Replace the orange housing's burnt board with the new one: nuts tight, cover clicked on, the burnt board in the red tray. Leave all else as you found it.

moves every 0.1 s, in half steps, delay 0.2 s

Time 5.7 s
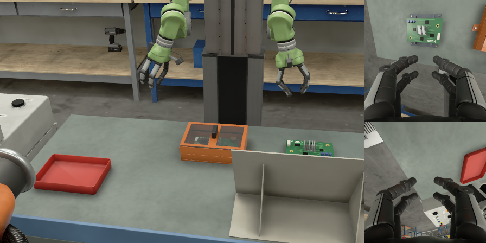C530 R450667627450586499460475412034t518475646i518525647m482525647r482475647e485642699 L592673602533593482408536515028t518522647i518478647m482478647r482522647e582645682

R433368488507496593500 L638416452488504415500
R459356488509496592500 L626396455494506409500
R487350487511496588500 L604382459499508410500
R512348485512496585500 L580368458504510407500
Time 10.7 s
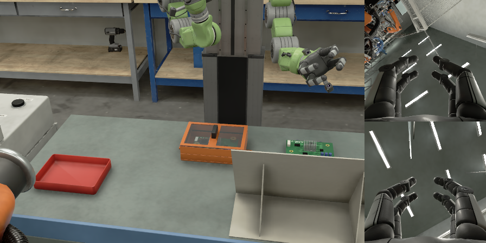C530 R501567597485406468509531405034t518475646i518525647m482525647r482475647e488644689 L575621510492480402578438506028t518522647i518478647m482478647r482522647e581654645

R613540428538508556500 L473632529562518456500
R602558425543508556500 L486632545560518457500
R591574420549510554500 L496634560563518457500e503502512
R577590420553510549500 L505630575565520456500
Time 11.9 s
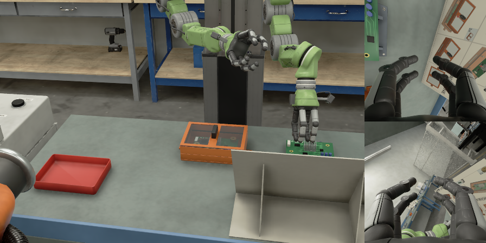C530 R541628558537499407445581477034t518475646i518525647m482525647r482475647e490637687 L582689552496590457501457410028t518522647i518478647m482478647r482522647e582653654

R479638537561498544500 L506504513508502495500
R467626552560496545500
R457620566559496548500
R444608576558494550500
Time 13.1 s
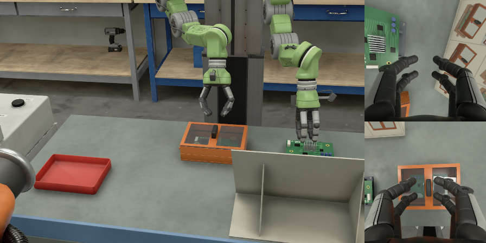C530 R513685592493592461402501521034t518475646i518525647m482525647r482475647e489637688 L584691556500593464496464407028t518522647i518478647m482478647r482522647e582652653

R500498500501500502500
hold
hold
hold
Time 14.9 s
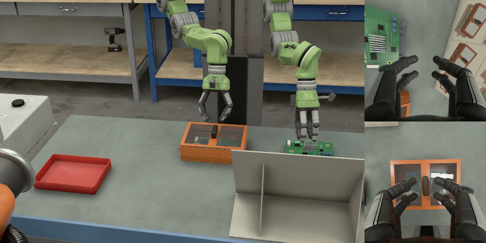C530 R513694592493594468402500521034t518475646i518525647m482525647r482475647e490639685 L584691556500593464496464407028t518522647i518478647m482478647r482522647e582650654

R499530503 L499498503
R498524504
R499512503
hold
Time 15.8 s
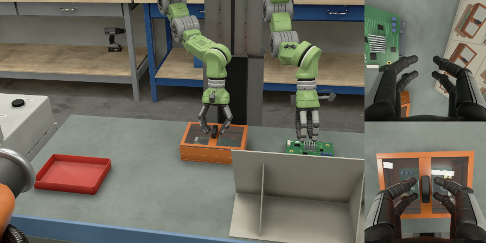C530 R513703592494595470402500521028t518478646i518522647m482522647r482478647e490641684 L584691556500593464496464407028t518522647i518478647m482478647r482522647e582650654

Rt500504500i500495500m500495500r500505500
Rt500504500i500495500m500495500r500505500
Rt500504500i500495500m500495500r500505500
Rt500504500i500495500m500495500r500505500
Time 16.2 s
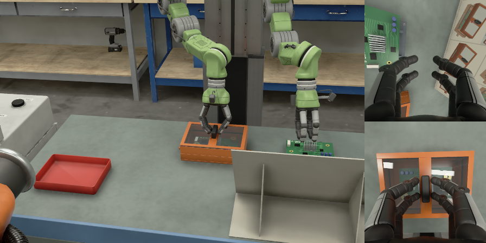C530 R513703592494595470402500521019t518482646i518517647m482517647r482483647e490641684 L584691556500593464496464407028t518522647i518478647m482478647r482522647e582650654

Rt500504500i500495500m500495500r500505500
Rt500504500i500500499m500500499r500502500
Rt500506498i500489496m500489496r500510496
Rt500518491i500472486m500472486r500527486
Rt500527484i500459474m500459474r500540474
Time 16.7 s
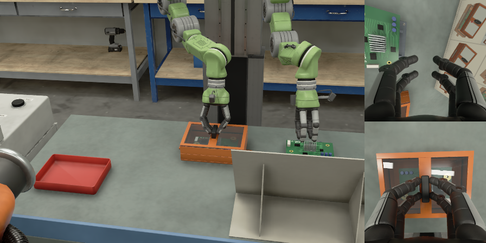C530 R513703592494595470402500521013t518486647i518515647m482515647r482486647e490641684 L584691556500593464496464407028t518522647i518478647m482478647r482522647e582650654

Rt500529482i500457471m500457471r500542471
Ri500458471m500458471r500541471
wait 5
R501496502
hold
hold
R501490502
R501482502
R501476502
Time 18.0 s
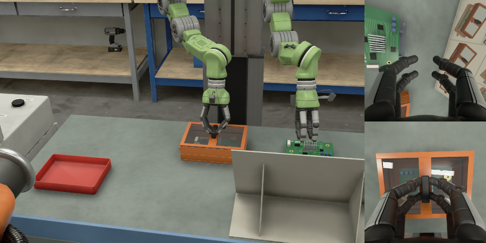C530 R513703592494595470402500521009t518488646i518513646m482513646r482488646e491641684 L584691556500593464496464407028t518522647i518478647m482478647r482522647e582650654

R500470504
R499472506
R499462503
R499456503t500519488i500466475
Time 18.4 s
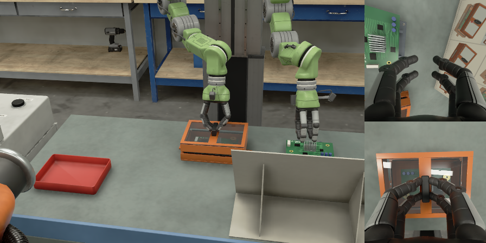C530 R513699592494595470402500521009t518488645i518513646m482513646r482488646e490639684 L584691556500593464496464407028t518522647i518478647m482478647r482522647e582650654

R498458501t500517489
R498472501
hold
hold
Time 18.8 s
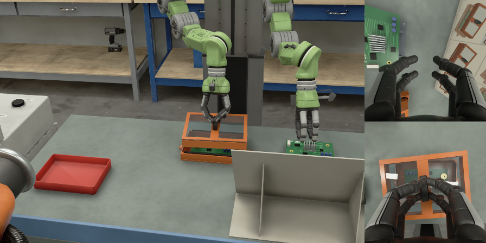C530 R513691592494595470402500521000t518497641i518507644m482512646r482487646e491637684 L584691556500593464496464407028t518522647i518478647m482478647r482522647e582650654

hold
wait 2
R499500503
hold
hold
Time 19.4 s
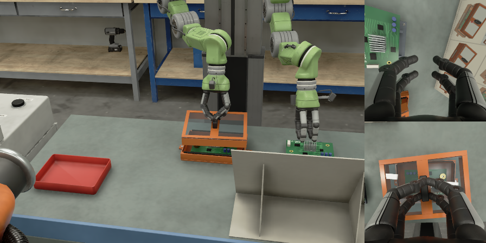C530 R513691592494595470402500521000t518497641i518507644m482512646r482487646e491637684 L584691556500593464496464407028t518522647i518478647m482478647r482522647e582650654

hold
R497496481
R492496455e510512456 Le499498498
R490496425
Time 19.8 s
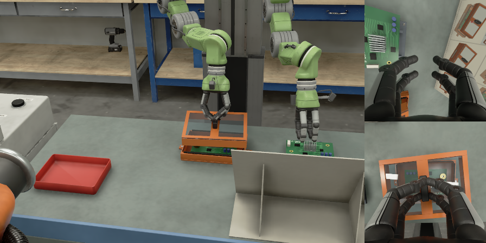C530 R513691589494595470402500521000t518497641i518507644m482512646r482487646e491637682 L584691556500593464496464407028t518522647i518478647m482478647r482522647e582650654

R486498404499502498500
R480496394497502499500
R464496404496502500500
R436494441494502499500
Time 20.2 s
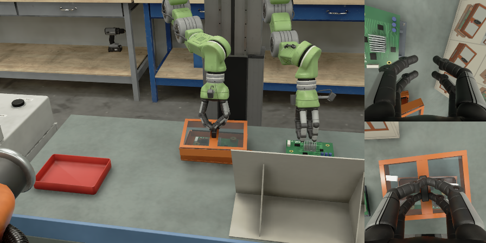C530 R510691572494595470402500522000t518497641i518507644m482512646r482487646e494636665 L584691556500593464496464407028t518522647i518478647m482478647r482522647e582650654

R407496481494504499500
R394498523494504499500
R396496545494504502500
R402498558496504500500
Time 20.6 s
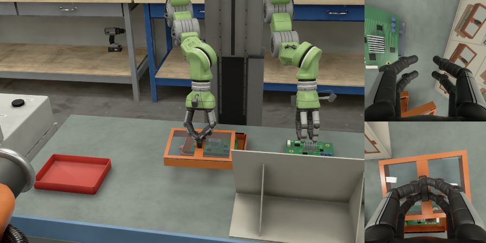C530 R493691565494595468403502524000t518497641i518507644m482512646r482487646e489636662 L584691556500593464496464407028t518522647i518478647m482478647r482522647e582650654

R407498562
R406500565498502501500
R409500566498502501500
R408500568498504501500
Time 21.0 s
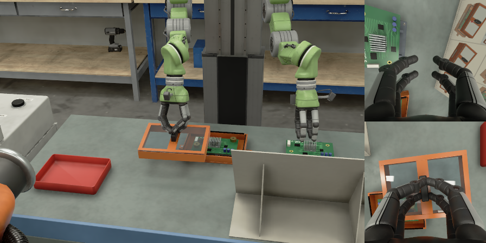C530 R473691577493594465403502525000t518497641i518507644m482512646r482487646e483639676 L584691556500593464496464407028t518522647i518478647m482478647r482522647e582650654

R408500568498504501500
R412508566498504501500
R421518558
R448546541498502501500
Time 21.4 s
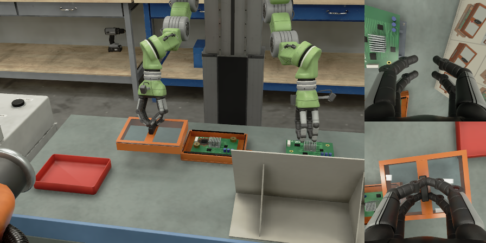C530 R451692592492593463404503528000t518497641i518507644m482512646r482487646e481641687 L584691556500593464496464407028t518522647i518478647m482478647r482522647e582650654

R475568521
R493566507
R499548503
R503532501
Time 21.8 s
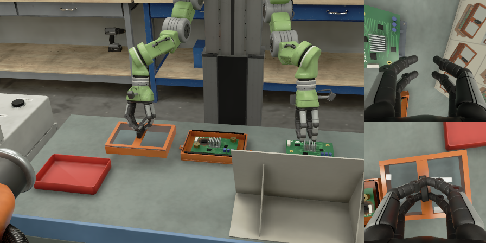C530 R446703596492593463404503528000t518497641i518507644m482512646r482487646e481645690 L584691556500593464496464407028t518522647i518478647m482478647r482522647e582650654

R502524503i500466476m500460473r500541472
R501512502t500508495i500477485m500471482r500531482
Rt500492502i500499498m500493495r500508495
Rt500479505i500516502m500511500r500491500
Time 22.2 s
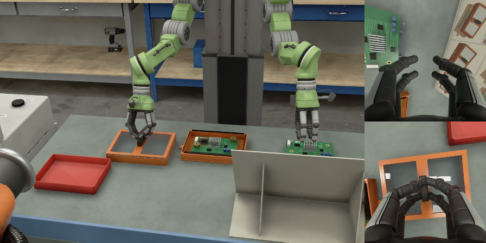C530 R446709596492592463404503528000t519497641i518507644m482512646r482486646e481646690 L584691556500593464496464407028t518522647i518478647m482478647r482522647e582650654

Rt500479505i500518503m500514500r500488500
Rt500479506m500515501r500487501
Rm500508501r500492501
Rt500497501m500502501r500498501
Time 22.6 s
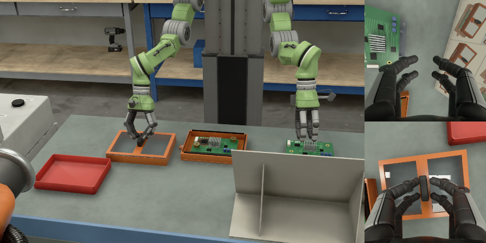C530 R446709596492593463404503529032t519475646i518523646m482525646r482475646e481647690 L584691556500593464496464407028t518522647i518478647m482478647r482522647e582650654

Rt500501500r500501500
hold
Rm500499500
hold
hold
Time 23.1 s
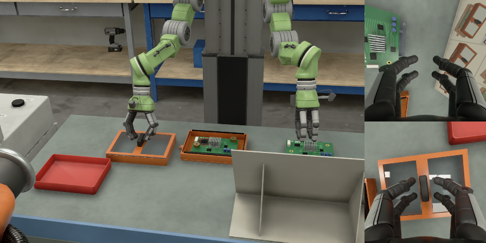C530 R446709596492593463404503529034t519474647i518524646m482526647r482475647e481647690 L584691556500593464496464407028t518522647i518478647m482478647r482522647e582650654

R501476502e499482498 Le500490500
R504454495502500499500t500503500i500498500m500497500r500503500
R520454461511500495500t500504499i500495499m500494499r500505499
R536468427520502494500t500513496i500483494m500482494r500517494
R547478406526502493500t500503499i500497499m500496499r500503499
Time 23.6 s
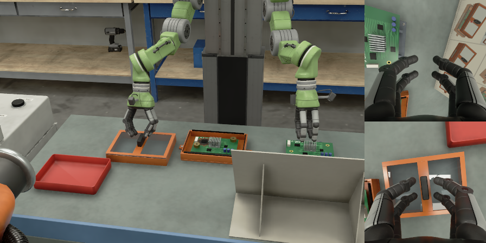C530 R447704595492593464404503529032t519476647i518524646m482524647r482476646e480642686 L584691556500593464496464407028t518522647i518478647m482478647r482522647e582649654

R554490406530502491500t500498501i500504501m500503501r500497501
R568494428531502489500m500509503
R583492459533504488500i500505502r500495502
R595492501533504488500e518472429 Le500498500
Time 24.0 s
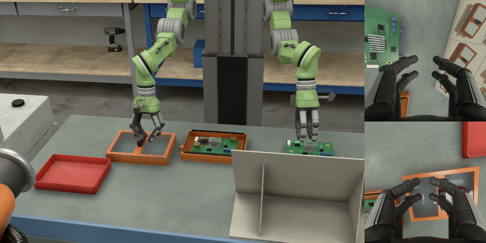C530 R458701577498599484405503531024t519480646i518519645m482519646r482481645e477634659 L584691556500593464496464407028t518522647i518478647m482478647r482522647e582649654

R597492533533502488500e525488460
R595496555533502488500e526496481
R590498563531502489500e528500492
R588506567531502489500e527502497
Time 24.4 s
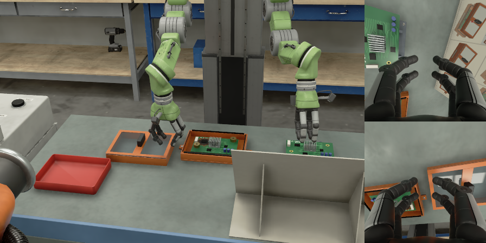C530 R478700578505599509406502533029t519478647i518522646m482522646r482477647e482629650 L584691556500593464496464407028t518522647i518478647m482478647r482522647e582648655

R584512565530502491500e527506497
R557526544522502493500e517512494
R528540525e509520492 Le501502497
R509530511503502498500e501514494
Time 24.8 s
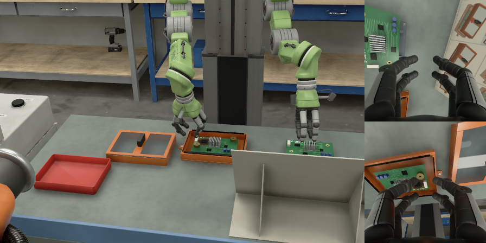C530 R496702592511595529406500535029t519478647i518522646m482522646r482477647e487631650 L584691556500593464496464407028t518522647i518478647m482478647r482522647e582649654

Re500506496 Le501496497
hold
hold
R499516503
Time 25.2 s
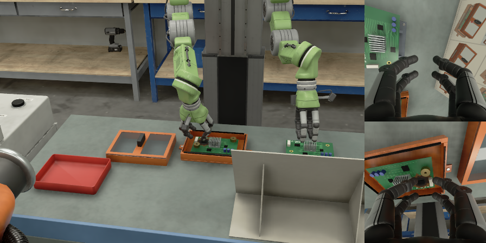C530 R498707593512594532407500536029t519478647i518522646m482522646r482477647e487633649 L584691556500593464496464407028t518522647i518478647m482478647r482522647e582648654

R499530503
R499536503
R498530501t500503500i500497500m500498500r500503500
R499518503t500505500i500495500m500495500r500505500
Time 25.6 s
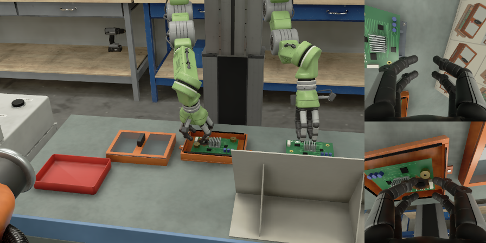C530 R498712594512594532407500536029t519478647i518522646m482522646r482477647e487635649 L584691556500593464496464407028t518522647i518478647m482478647r482522647e582648654

R499506503t500505500
Rt500505500i500495500m500495500r500505500
Rt500502500i500499500m500498500r500502500
Rt500505498i500491497m500492497r500508497
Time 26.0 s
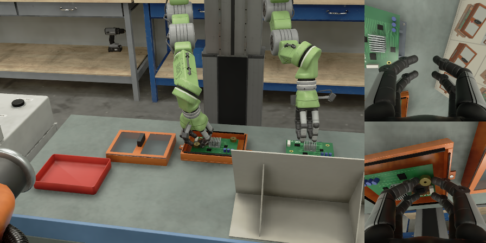C530 R498714593512594532407500536021t519483647i518519647m482518646r482482647e487636649 L584691556500593464496464407028t518522647i518478647m482478647r482522647e582648654

Rt500506497i500489496m500492497r500508497
Rt500507497i500488496m500492497r500509497
Rt500507497i500487495m500494498r500506498
Rt500508497i500486495m500495498r500505498
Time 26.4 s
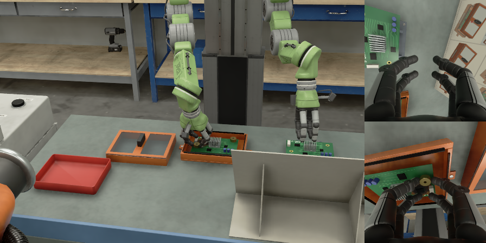C530 R498714593512594532407500536020t519483646i518519647m482511644r482489644e487636649 L584691556500593464496464407028t518522647i518478647m482478647r482522647e582648654

Rt500509496i500484494m500495498r500504498
Rt500510496i500483494m500495498r500505498
Rt500513495i500481493m500493497r500507497
Ri500481493m500492497r500508497
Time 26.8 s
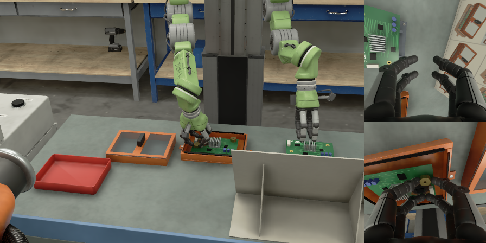C530 R498714594512594532407500536017t519484646i518517646m482507643r482493643e487636649 L584691556500593464496464407028t518522647i518478647m482478647r482522647e582648654

Rt500514495i500480492m500491496r500509496
Rt500515494i500479491m500490495r500510495
R499498503500498500500t500516494i500477491m500489495r500511495
R499498503500492500500t500516493i500476489m500488494r500512494
R498498504500482500500t500517492i500475488m500487493r500513493
R495498503500470500500t499518492i500474488m500486493r500514493
R495498503500458500500t499519491i500472487m500485492r500515492
